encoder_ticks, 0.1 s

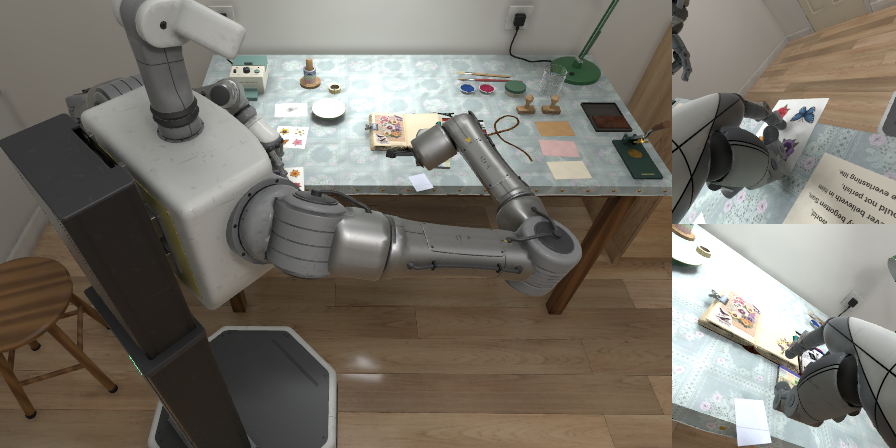R joints 58 51 -59 107 -135 51 -139, 624 -59 842, 19 13 -97, 81 53 23, 5, tips 21 60 126, 24 117 133, 6 44 72, -11 41 65. L joints -5 62 -12 132 89 -62 -45, 397 285 750, 3 -14 -99, -18 97 -14, 0, tips 27 -85 101, 31 -119 131, 6 -44 70, -10 -41 64. Torso joints 647. Camera -190 -584 1666, 46 48 -75, 71 -70 0
2704,2625,1382,3264,509,2625,463,5,21,60,126,24,117,133,6,44,72,-11,41,65,1995,2757,1909,3548,3058,1344,1533,0,27,-85,101,31,-119,131,6,-44,70,-10,-41,64,647

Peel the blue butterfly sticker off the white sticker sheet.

2704,2625,1382,3264,509,2625,463,65,9,-5,134,17,112,134,7,46,77,-11,42,70,1996,2757,1908,3549,3056,1344,1534,0,27,-85,102,32,-119,131,6,-44,69,-10,-41,64,647
